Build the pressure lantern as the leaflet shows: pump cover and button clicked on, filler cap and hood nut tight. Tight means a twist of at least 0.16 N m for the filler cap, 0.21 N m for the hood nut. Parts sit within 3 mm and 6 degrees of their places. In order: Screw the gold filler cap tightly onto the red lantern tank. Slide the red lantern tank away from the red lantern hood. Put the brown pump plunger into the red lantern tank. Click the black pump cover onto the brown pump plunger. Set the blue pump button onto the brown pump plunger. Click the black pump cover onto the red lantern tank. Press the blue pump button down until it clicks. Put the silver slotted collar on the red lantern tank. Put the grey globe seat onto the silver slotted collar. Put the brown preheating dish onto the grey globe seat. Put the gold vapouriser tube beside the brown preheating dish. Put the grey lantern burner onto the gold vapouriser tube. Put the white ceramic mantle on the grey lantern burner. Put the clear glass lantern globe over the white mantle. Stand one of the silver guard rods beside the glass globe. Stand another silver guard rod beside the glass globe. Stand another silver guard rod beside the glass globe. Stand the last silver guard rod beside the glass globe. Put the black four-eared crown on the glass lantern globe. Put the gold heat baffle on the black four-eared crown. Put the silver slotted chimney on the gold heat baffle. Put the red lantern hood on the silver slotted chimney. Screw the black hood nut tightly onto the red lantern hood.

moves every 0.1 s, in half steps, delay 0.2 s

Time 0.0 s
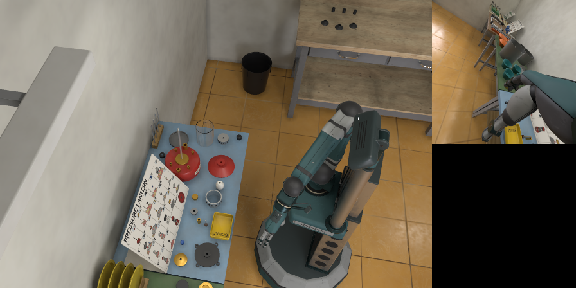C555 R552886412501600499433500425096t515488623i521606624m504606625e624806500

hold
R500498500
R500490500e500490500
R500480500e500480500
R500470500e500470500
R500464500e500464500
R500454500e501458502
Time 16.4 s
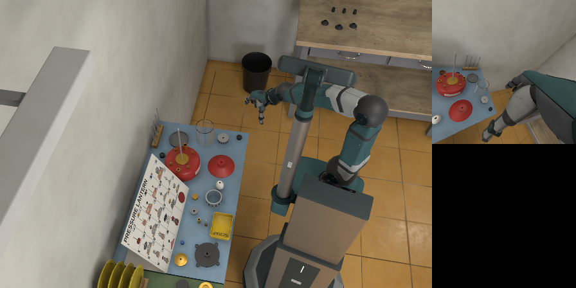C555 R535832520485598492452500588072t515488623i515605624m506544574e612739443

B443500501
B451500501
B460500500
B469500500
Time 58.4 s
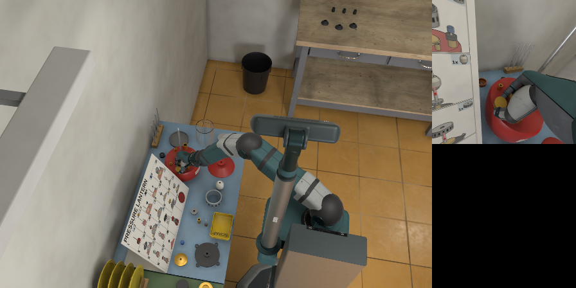C555 R452919509466593484457500590012t515528624i515564625m507545563e528802459

R506500499494516519500
R504500500495512513500t504522493i504478492
Rt503515496i502485496
R502498499499502503500t503512497i502487497m500501499
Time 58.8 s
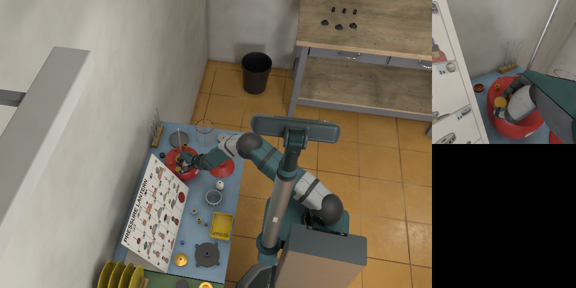C555 R452920509451586485470500596012t515528624i515564625m507545563e528803460

Rt503510497i502489497
hold
hold
hold
hold
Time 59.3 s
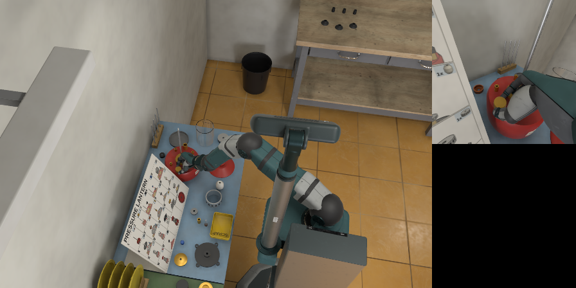C555 R453919509449585485472500596013t515527624i515565625m507546562e528803460

R501496497
hold
hold
Rt502513497i502485496m500499501
Rt502516496i502483494
Rt503520495i503479493
Rt503512497i502486496
Rt503511497i502487496
Rt503510498i502488497
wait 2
Rt501505499i501494499
R501496497t500500499i500499500
Rt500498500i500502500
R500496500t500496500i500503500
R500498500501498497500t500492500i500508499m500499503
R500500500501494493500t500494500i500508499m500499506
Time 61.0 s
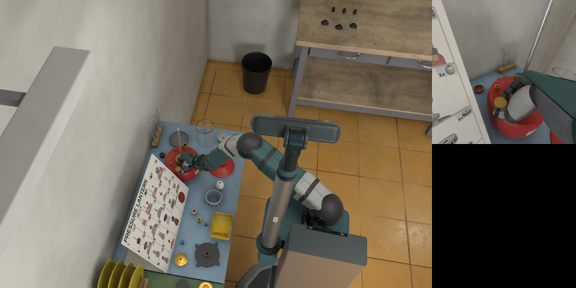C555 R453919509449585485472500596015t515526624i515567626m507545563e528802460

R497502499505490487500i500505499
R496498500507484483500i500501500m499500506
R497498499509478478500m499500506
R496496500511476477500
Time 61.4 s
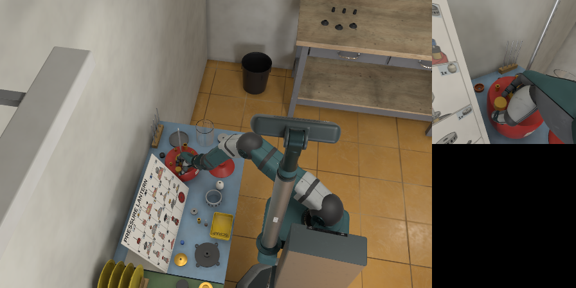C555 R452919509454587485468500595025t515520624i515575625m507544568e528802460

R496496500511474477500
R496496500512472479500
R496498497514470478500m500500501
R495498498513470480500
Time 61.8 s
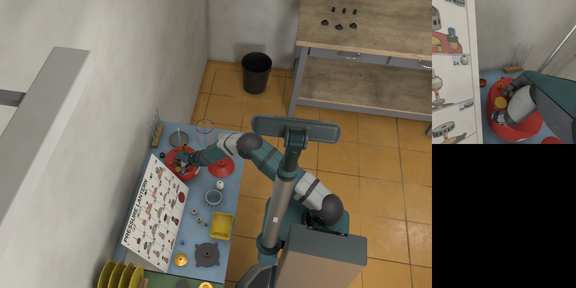C555 R452919509470594485453500588025t515519624i515575625m506543573e528802459

R496498497514470482500
R496498497514470484500
R496498497514470484500
R496498497514470484500
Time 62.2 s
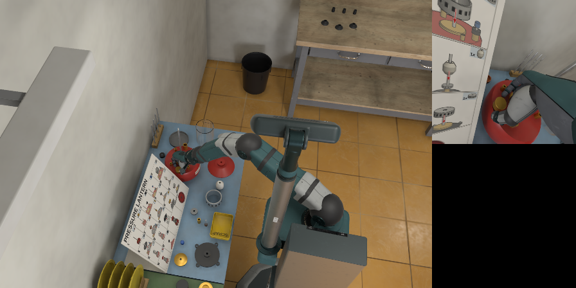C555 R452919509487599490436500577025t515519624i515575625m506543574e527802459

R496500497517470485500
R498500496518468487500
R498500496519470488500
R497498495520470490500
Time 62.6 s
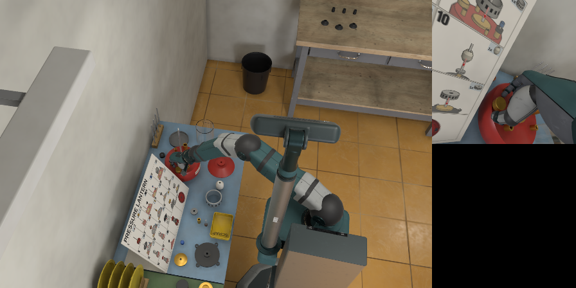C555 R452919509500600499421500561025t515519624i515575625m506543574e526803458

R499500494518472491500
R500500496516476492500
R501500497511484495500
R499498498507490496500
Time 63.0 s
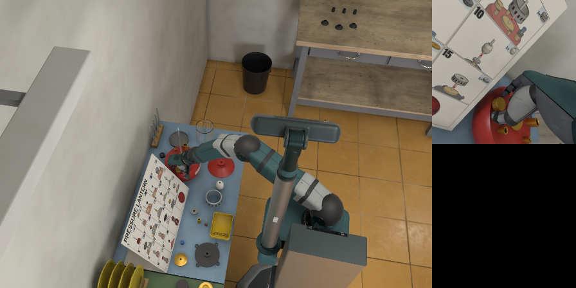C555 R452919509506599513410500543025t515519624i515575625m506543574e526802457

hold
hold
R500500500500500500500
hold
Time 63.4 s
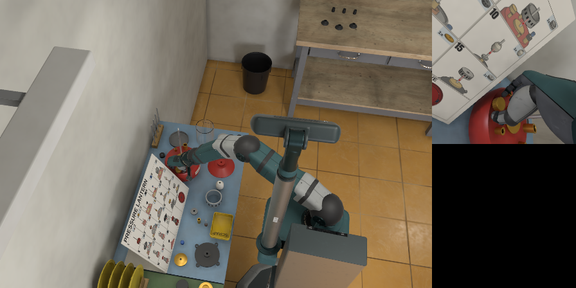C555 R452918508507598519406500535025t515519624i515575625m506543574e525802456

hold
hold
hold
R500502500
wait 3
Rt500504500i500495500
hold
Rt500504500i500495500
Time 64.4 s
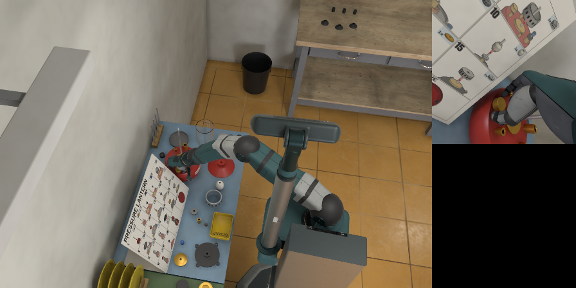C555 R451919508507598519406500535025t515519624i515575625m506543574e525802456

Rt500503500i500495500
Rt500503500i500495500
Rt500503500i500495500
Rt500503500i500495500
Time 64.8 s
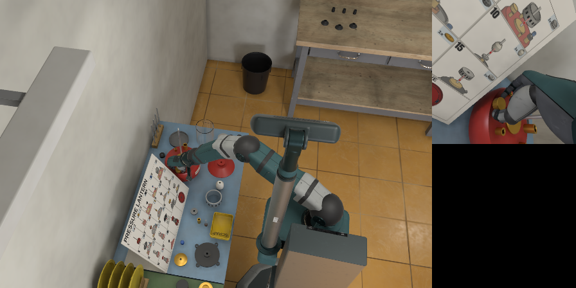C555 R451919508507598519406500535018t515524624i515570625m506543574e525802456

Rt500499500i500499500
Rt501509498i502490497m500500499
Rt502518495i503481493m500500497
Rt503525492i504475490
Rt502524492m500500497
R503498501498502501500t501518495i502483494m500500497
R503498501496504502500t501510498i501490498m500500497
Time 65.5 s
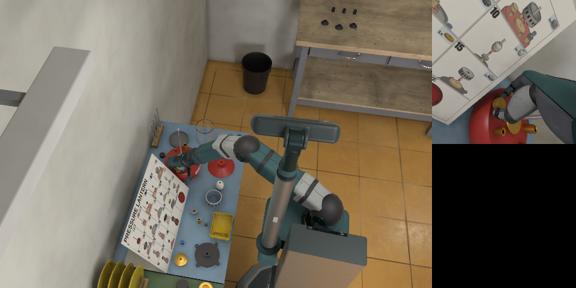C555 R451919508507598519406500535012t515527624i516564625m506543572e525803456

R502498504493510504500m500500497
R502498504489516505500t501513497i501487496m500500497
R502498504486522507500t501510498i501489497m500500497
R503500505482528509500t501513497i501486496m500500497
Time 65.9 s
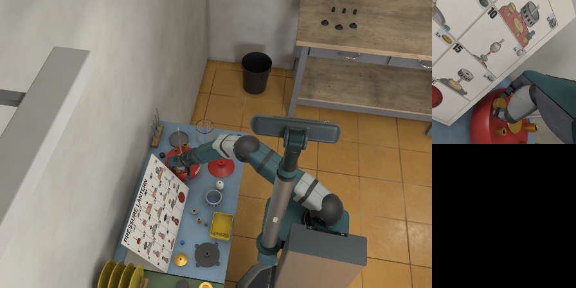C555 R451919508507598517407500538013t515527624i516565626m506543568e525802457

R504500504481530512500t501516496i502484495m500500497
R504500504482532513500t502519495i503481494m500501498
R506500504482532513500t502521493i503479492m500501498
R507500505482532513500t502523492i503476491m500501499
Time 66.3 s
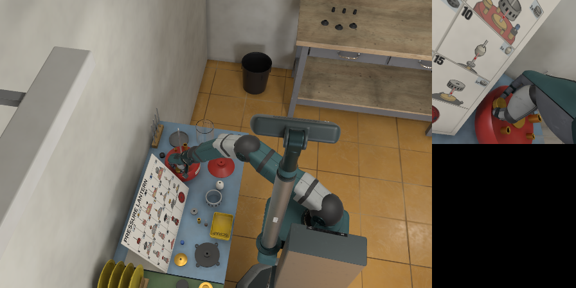C555 R451919509503600504416500554012t515527624i515565625m506544565e526803457

R506500504485530514500t502520493i503479492m500501499
R506500504486530516500t502522493i504476491
R508500503485530519500t502523492i505475490
R508500503485530519500
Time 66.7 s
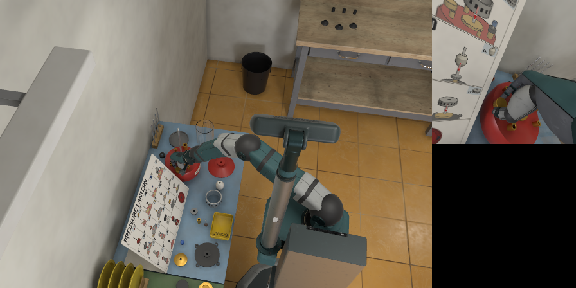C555 R451919509493599493430500571012t516528624i515565625m506545563e526803458

R508500503487530520500t501523492i504475490
R505498502488528521500
R507500501488528521500
R509500500487528524500
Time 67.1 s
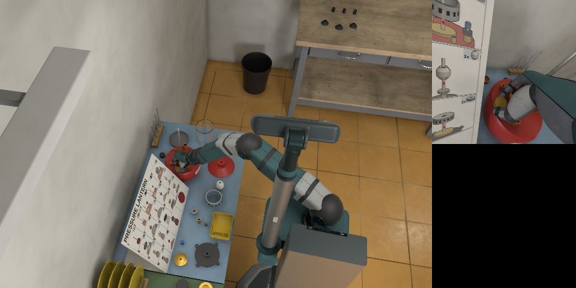C555 R452919509477596486446500584012t515528624i520565626m506545563e527802459

R509500500489526523500
R509500500491522522500
R509500500494516519500
R507500501497512513500
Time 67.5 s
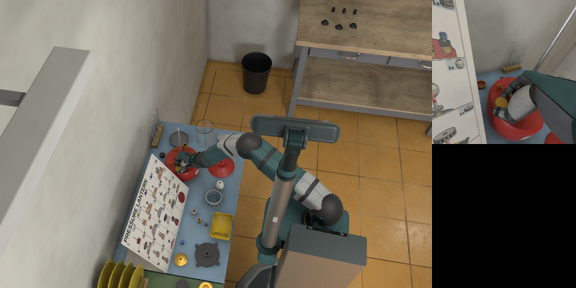C555 R452919509459590484463500593012t515528624i516565625m506545563e528802459

R507498501499506507500
hold
R504498500
R504498500500500500500
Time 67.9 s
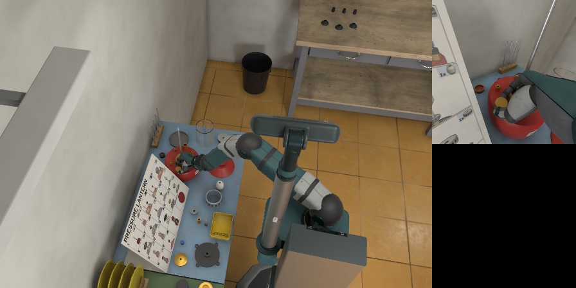C555 R452919509449585485472500596012t516528624i516565625m506545563e528803460

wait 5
Rt501512497i501487496
R504496500t500499500i500499500
R504494500t500498500i500502500
Rt500496500i501504500
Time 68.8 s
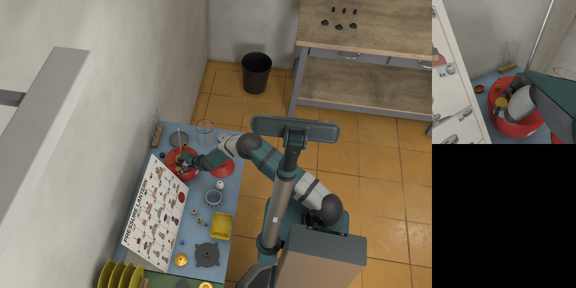C555 R452919509449585485472500596012t516528624i515565625m506545563e528803460

R503498501501498497500t500492500i501507500m500499503
R500502500502494495500i500508500m500499506
R497500499505488487500t499495500i499505500
R496498500506482481500m500500506
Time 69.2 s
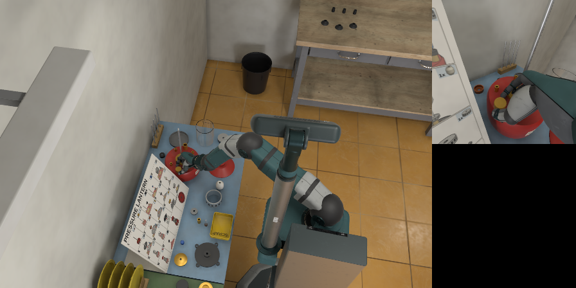C555 R453919509450585485471500596021t516522624i516571626m506545564e528802460

R496496500509478478500m500500506
R496498500511476477500i500499500
R495498498511474477500
R495498498512472479500m500500502
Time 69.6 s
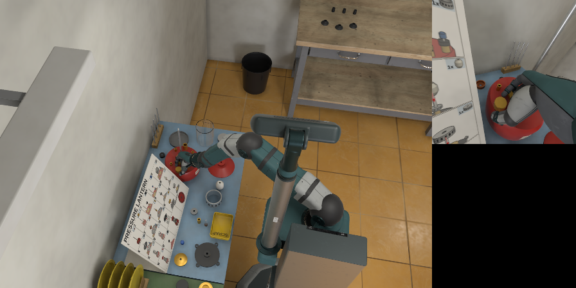C555 R452919509464592484459500591026t515519624i515575626m506544572e528802459

R496498500513472480500
R496496500514470480500
R496498497514470480500
R496498497514470482500
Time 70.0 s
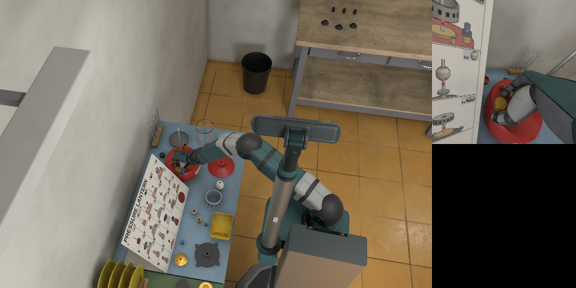C555 R452919509481597487442500582025t515519624i515574626m506544574e527802459

R496500497514470484500
R496498497517470485500
R498500496518470487500
R498500496518470487500
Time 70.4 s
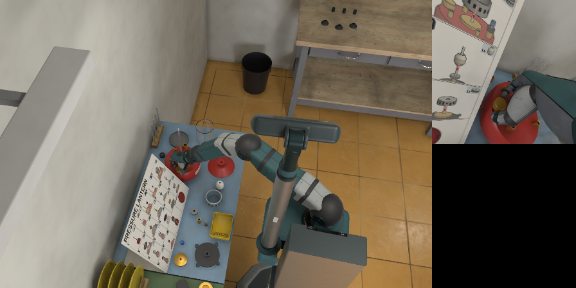C555 R452919509496600495426500567025t515519624i515574626m506544574e527803458

R498500496519470488500
R497500495519470488500
R497498495518472491500
R500498496516476492500
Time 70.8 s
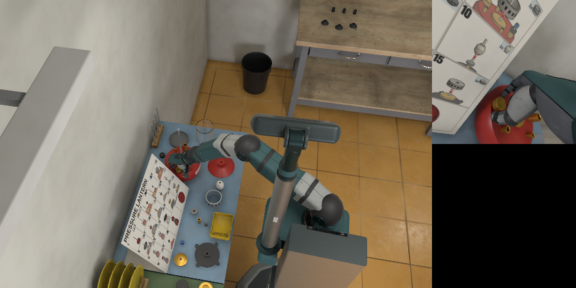C555 R452919509504600508413500550025t515519624i515574626m506544574e526803457

R501500497511484495500
R499500498507490496500
R499500498
hold
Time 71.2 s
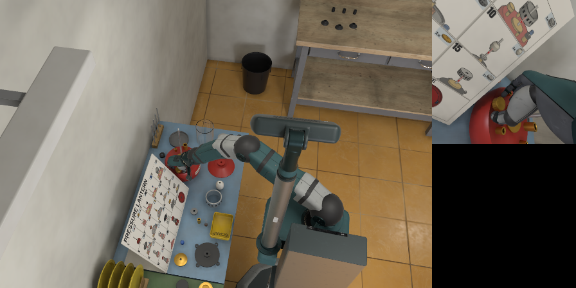C555 R452919509507598518407500536025t515519624i515574626m506544574e525802457

R502500499500500500500
hold
Rt500504501i500494500
hold
Rt500505500i500494500
Rt500506500i500494500
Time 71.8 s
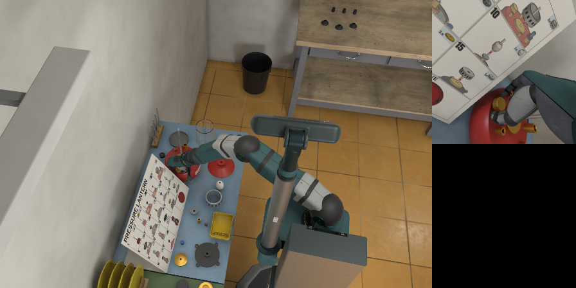C555 R452919508507598519406500535024t515519624i515573626m506544574e525802456

Rt500506500i500494500
Rt500505500i500496500
Rt500504499i500494499
Rt501514496i502485495m500500497
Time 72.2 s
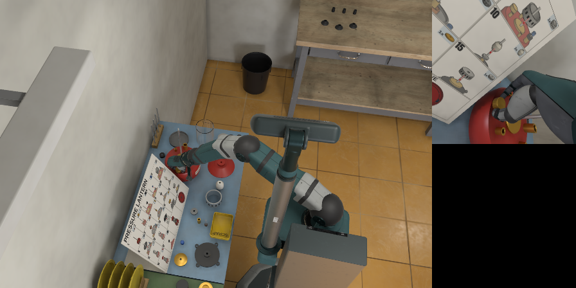C555 R452919508507598519406500535015t515525625i515567626m506544574e525802456

Rt502523492i504476491
Rt503526491i505473489m500500497
Rt503526491i504473489m500500497
R500498500498502501500m500500497
R499498498495506503500t508526491m500500497
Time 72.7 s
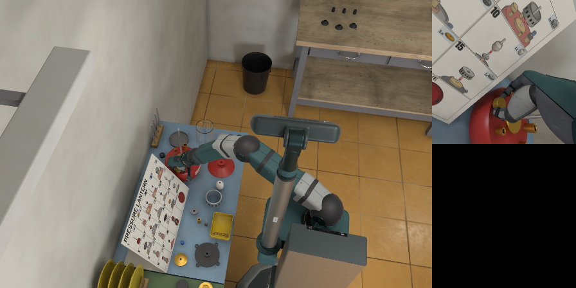C555 R452919509507598519406500535011t514528624i520564626m506544572e525802456

R499496498491514504500t512526491m500500497
R500496500487520506500t514526491i491479490m500500497
R498496501484524508500t515526490i491478489m500500497
R500496504482528509500t515523492i493479490m500500497
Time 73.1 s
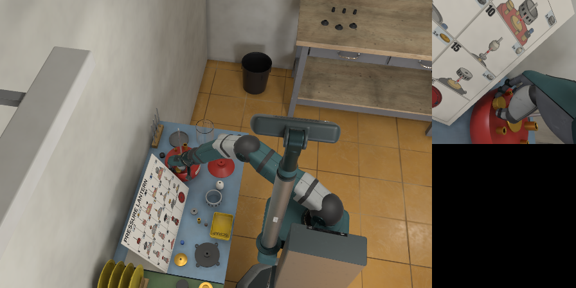C555 R452919509507599516408500539007t509529624i529558624m506544568e525802457

R504496509481532512500t509525491i502477491m500500497
R506492508482532513500t500521492i503482493m500501498
R506494504483532515500t497517495i503484495m500501498
R504494504483532515500t496519494i503482494
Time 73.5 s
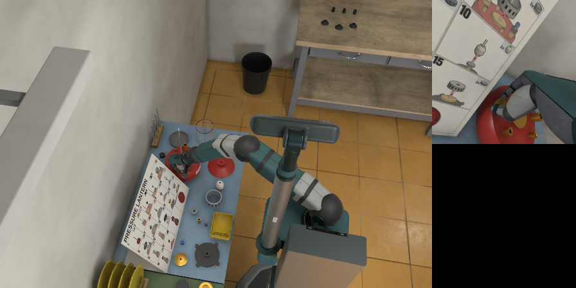C555 R451920508502600503417500556008t524530624i515561625m506544564e526803457

R504494504484532517500t496517494i503483494
R506494504486530516500t496520493i503482493
R506494504486530518500t497523492i504480492
R506496504486530518500t497525491i504479491
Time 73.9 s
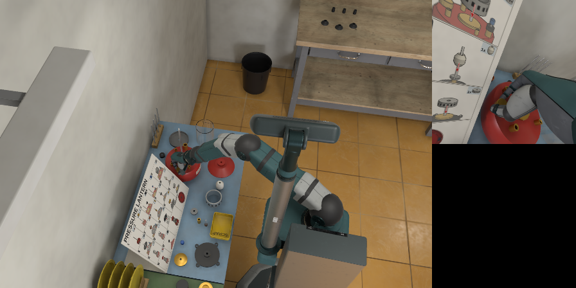C555 R452920509491599491432500573009t523529624i515561625m506545562e527803458

R506496504486530520500
R505496502486530522500i502478491
R505496502489528523500
R506496504490526525500
